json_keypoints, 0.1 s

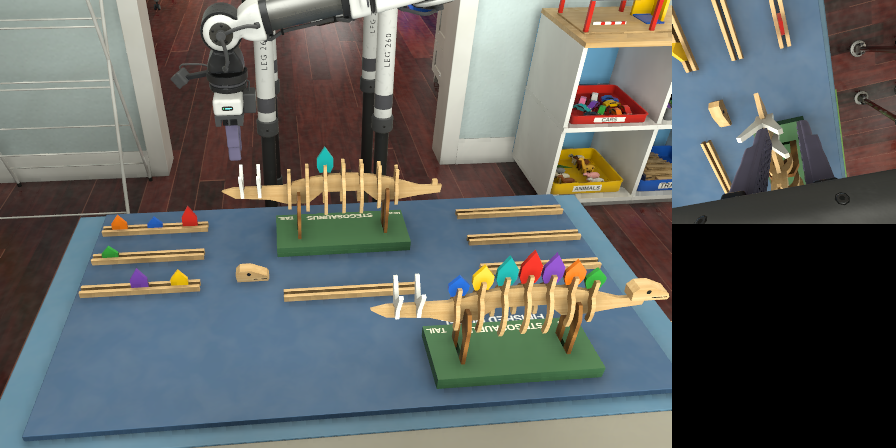R 592 -201 207, 0 0 -100, -100 0 0, 26. Base. Camera 1569 -99 739, -81 7 -59, 8 100 1
{"arm": {"points": [591.8, -201.0, 326.7, 614.9, -200.5, 206.7, 568.8, -200.7, 206.7]}, "base": [0.0, 0.0, 0.000]}

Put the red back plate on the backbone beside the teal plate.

{"arm": {"points": [582.9, -250.7, 302.7, 606.0, -250.0, 182.7, 559.9, -250.6, 182.7]}, "base": [0.0, -0.1, 0.000]}
